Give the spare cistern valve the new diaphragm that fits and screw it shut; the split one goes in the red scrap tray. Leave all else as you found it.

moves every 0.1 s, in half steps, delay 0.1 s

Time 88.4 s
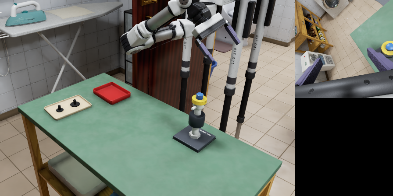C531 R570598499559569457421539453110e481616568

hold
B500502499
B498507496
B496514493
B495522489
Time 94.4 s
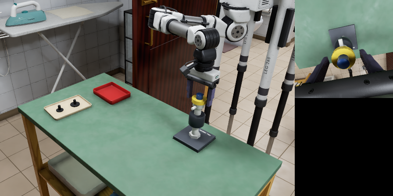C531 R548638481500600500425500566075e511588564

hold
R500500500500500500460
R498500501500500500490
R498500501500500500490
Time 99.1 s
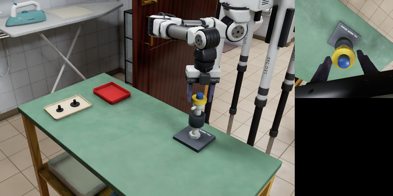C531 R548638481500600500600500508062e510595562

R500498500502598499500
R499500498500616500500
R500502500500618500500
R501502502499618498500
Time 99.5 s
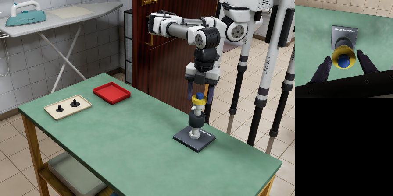C531 R548638481500600500588500452062e511592562

R498500501499618498500
R498500501500618500500
R500500500500618500500
R502500499500618500500
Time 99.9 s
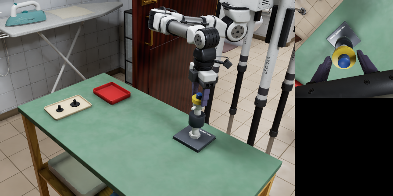C531 R548638481500600500524500403062e511588563

R500500500500618500500e503486501
R500500500502618499500
R500502500499618498500
R500500500500618500500
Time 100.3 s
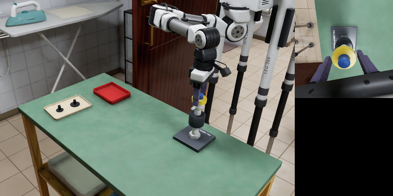C531 R548638481500600500444500417062e511585564

R500500500500618500500
R501500497500618500500
R500500500500618500500
R500498500500618500500
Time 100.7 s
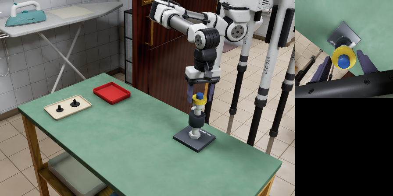C531 R548638481500600500401500485062e513579564

R500498500499618498500
R500500500500618500500e503490501
R500502500502618499500e498504501
R500500500500616500500
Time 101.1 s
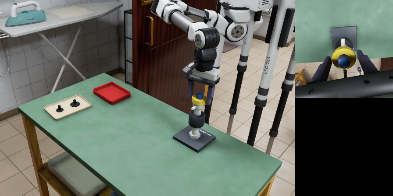C531 R548638481500600500423500564062e514574565

R500500500500618500500e501496502
R500498500500618500500e498504501
R500500500499618498500
R500500500500618500500
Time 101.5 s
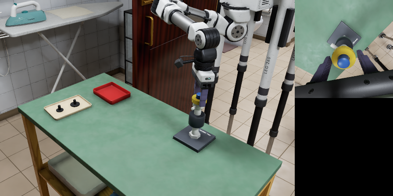C531 R548638481500600500495500600062e514574565

R500500500502600499500
R500500500502558499500
hold
R500500500
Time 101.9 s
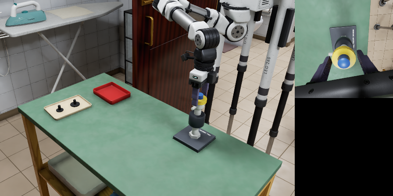C531 R548638481500600500557500582062e516570565

R502500499500500500460
R502500499500500500460
R500500500500500500460
hold
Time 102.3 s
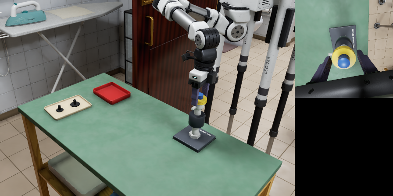C531 R548638481500600500559500581062e516569565

hold
R500500500498500501490
R500500500500500500490
R500500500500500500490
hold
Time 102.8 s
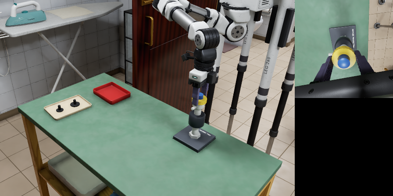C531 R548638481500600500558500581052e516569565

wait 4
R500500500500484500500
R498500501500464500500
R498500501498430501500e489526500
R498500501498404501500
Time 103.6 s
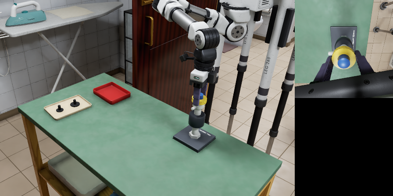C531 R548638481500600500544500590052e516570565

R498498501498390501500
R498498501498386501500
R498498501498384501500
R498498501498384501500
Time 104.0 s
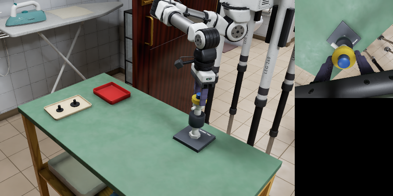C531 R548638481500600501468499595052e513577565

R498498501498386501500
R498498501498386501500e493530499
R498498501497384499500
R498498501499384498500
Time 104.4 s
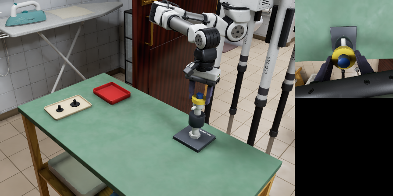C531 R548638481500600500409499542052e512582564

R498498501499386498500
R498498501500386500500
R498498501499386498500
R498498501499384498500
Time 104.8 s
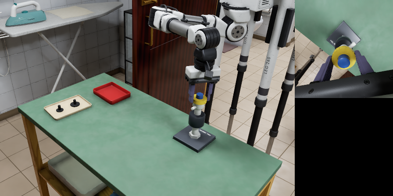C531 R548638481500600500407500464052e511587563

R498498501499384498500
R498498501500386500500
R498498501500386500500
R498498501500386500500
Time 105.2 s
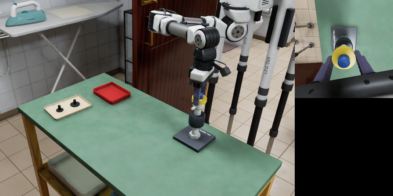C531 R548638481500600500462500407052e511591563

R498498501500384500500
R498496501500384500500e501492502
R498496501498384501500
R498496501498386501500
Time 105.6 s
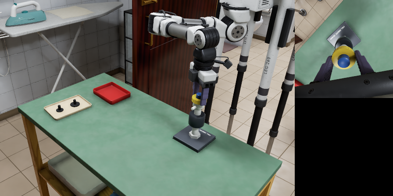C531 R548637481500600500541500409052e511592562

R498496501498386501500
R500496500498386501500
R500496500498384501500
R500496500500392500500
